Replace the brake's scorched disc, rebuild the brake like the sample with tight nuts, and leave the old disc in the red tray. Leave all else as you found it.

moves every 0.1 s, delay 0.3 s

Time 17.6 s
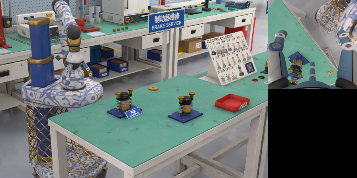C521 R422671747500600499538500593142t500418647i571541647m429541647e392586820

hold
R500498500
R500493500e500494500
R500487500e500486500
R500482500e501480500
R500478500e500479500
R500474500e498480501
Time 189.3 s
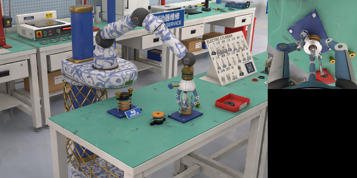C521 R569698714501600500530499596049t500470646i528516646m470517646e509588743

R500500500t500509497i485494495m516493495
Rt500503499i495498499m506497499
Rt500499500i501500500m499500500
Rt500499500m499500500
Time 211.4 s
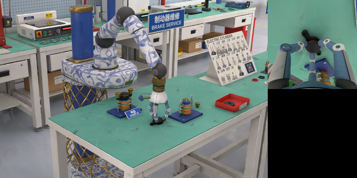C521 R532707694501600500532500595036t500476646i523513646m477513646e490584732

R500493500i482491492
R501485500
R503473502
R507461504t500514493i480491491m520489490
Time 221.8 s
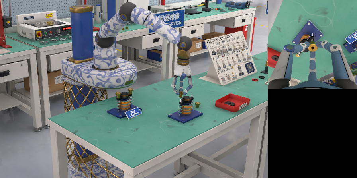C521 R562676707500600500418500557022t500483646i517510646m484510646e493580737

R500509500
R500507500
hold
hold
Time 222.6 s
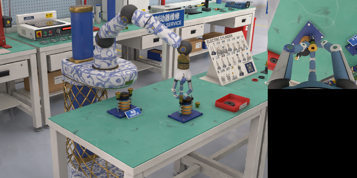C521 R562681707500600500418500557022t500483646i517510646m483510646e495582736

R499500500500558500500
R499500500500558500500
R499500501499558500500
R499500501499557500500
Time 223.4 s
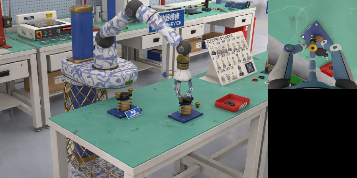C521 R561682707500600500566500575021t500483646i517509645m484510646e502577745

R500500501500558500500
R500500501500557500500
R500500501500557500500
R501500501500558500500m517487490
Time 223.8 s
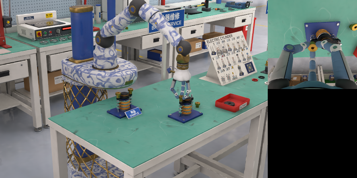C521 R561682707500600500600500496021t500483646i517509645m484510646e507576751

R501500501500557500500
R501500501500557500500e514502514
R501500500500557500500
R501500500499557500500
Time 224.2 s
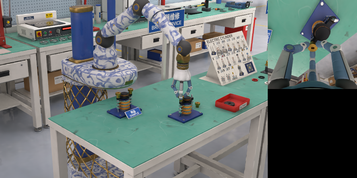C521 R561682707500600500561500420021t500483646i517509645m483510646e511576756

R501500500499557500500
R501500500500558500500
R501500500500558500500
R500500499500557500500
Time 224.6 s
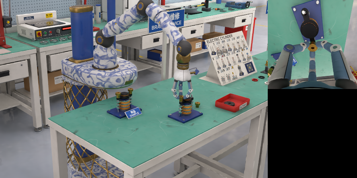C521 R562682707500600500478500403021t500483646i517509645m483510646e517578762

R500500499499556500500
R500500499499557501500
R500500499500558500500
R500500499500557500500
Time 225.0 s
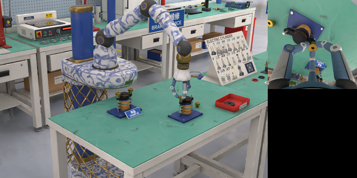C521 R562682707500600500411500455021t500483646i517509645m483510646e521580766

R499500500500557501500t500511495i487493494m514491493
R499500500500557501500t500504498i496498498m505497498
R499500500499549500500t500499500i500501500m499500500
R499500500499509500500t500499500i501501500m499500500
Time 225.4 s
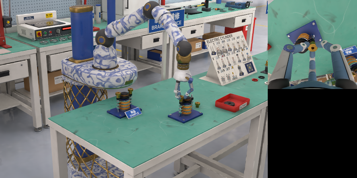C521 R562682707500600500409500541022t500483646i517509645m483510646e525584770

R500500500500468500500t500498500i501501500m498500500
R500500500501450500500t500498500i502501500m498501500
R500499501500446500500t500495500i504502500m496503500
R500499501500446500500t500495500e492494494
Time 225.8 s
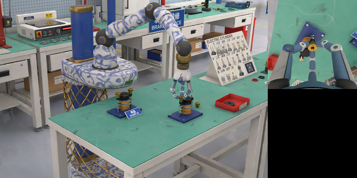C521 R562682707500600500417500556026t500480647i519511646m481510647e526584771

R500499501500446500500i502501500
R500500500500447500500
R499500501501446500500
R499499500501446500500i500500501
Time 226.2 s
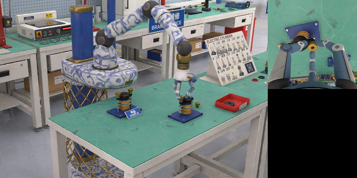C521 R562682707500600500403500476035t500475647i522513646m478513647e522581768

R499499500500446499500
R500500500500446499500
R500500500500446500500
R500500499501446500500
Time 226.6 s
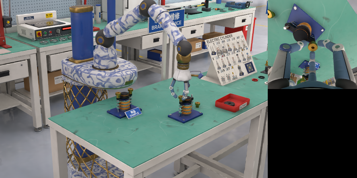C521 R562682707500600500452500412036t500474646i522513647m477513647e518578763

R499499500501446500500
R499499500500447500500
R500500500500446500500
R500500499501446500500
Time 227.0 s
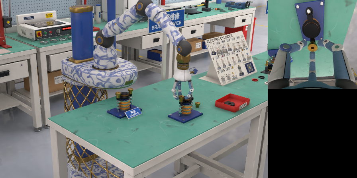C521 R562682707500600500532500405036t500474646i522513647m477513647e513577758

R500500499501447500500
R499500500500446500500
R500500500500446500500
R500500500501446500500
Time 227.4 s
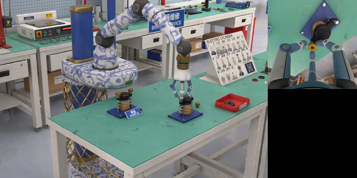C521 R562682707500600500592500460036t500474646i522513647m477513647e509577753

R500500499501446500500
R500499500500447500500
R500499500500446500500
R500500500500446500500
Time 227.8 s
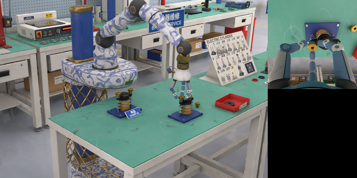C521 R562682707500600500591500540036t500474646i522513647m477513647e505577748

R500500500501446500500
R501500501501446500500
R501500500500446500500t500503500i497498500m503498500
R500500500500445500500t500505500i495497500m505497500
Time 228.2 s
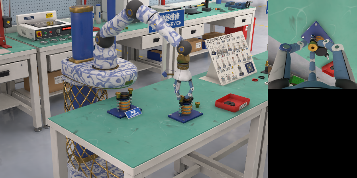C521 R562682707500600500532500595036t500474646i522513647m477513647e500579743

R500500501501447500500i495497500
R500500501501446500500t500505500i495497500m505497500
R500500500500450500500t500505500i499499499m505497500
R500500500500469499500t500499500m505497500
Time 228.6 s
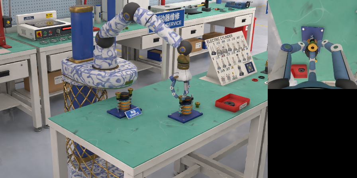C521 R562682707500600500451500587028t500479646i519511647m481511647e497581738

Rt500503498i493495497m505497497
R500500500500499500500t500509495i486491493m512494493
Rt500512495i484490492m514494492
R500499500500504500500
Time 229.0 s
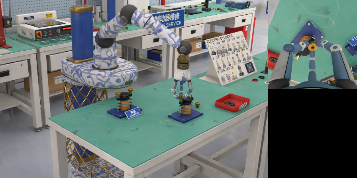C521 R562682707500600500416500555024t500480647i518511647m483509647e494583735

R500499500500523500500
R500500500500544500500i484490492m514493493
R500499500499552500500t500511495i483491491m514491492
R499499499499554500500t500513494i480490490m516490491
